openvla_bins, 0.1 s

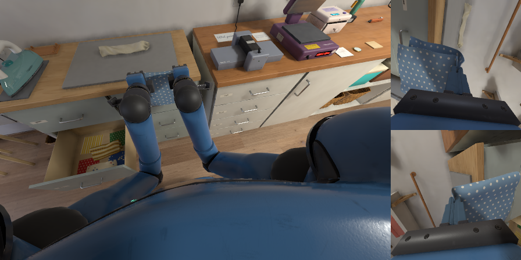R -67 -235 523, -21 -67 71, 7 72 69, 3. L -208 -205 508, -21 -67 71, -8 -72 -69, 3. Base. Camera 1334, 0 -48 -88

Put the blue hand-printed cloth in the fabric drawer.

127 134 135 123 129 128 0 127 134 136 122 128 128 0 128 128 128
